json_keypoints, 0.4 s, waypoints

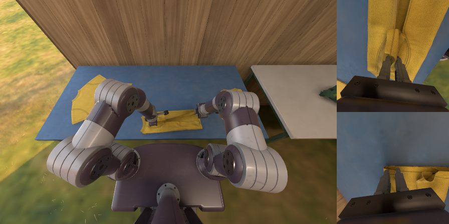R 418 -217 29, 38 3 -92, -92 -10 -38, 18. L 344 98 38, 23 1 -97, -97 -10 -23, 17. Base. Head 0 60. Camera 7 0 751, 50 0 -87, 0 -100 0
{"right": {"points": [372.0, -220.9, 139.9, 435.4, -215.1, 36.4, 400.6, -218.8, 21.8]}, "left": {"points": [316.3, 96.2, 154.3, 326.1, 95.8, 33.2, 362.3, 99.5, 41.9]}, "base": [0.0, 0.0, 0.000], "head": [0.000, 1.047]}

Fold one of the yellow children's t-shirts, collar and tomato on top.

{"right": {"points": [375.2, -219.6, 159.3, 433.7, -215.2, 52.1, 390.3, -218.7, 38.1]}, "left": {"points": [317.4, 96.2, 157.0, 323.8, 95.8, 35.7, 360.6, 99.5, 43.5]}, "base": [-0.3, 0.0, 0.000]}
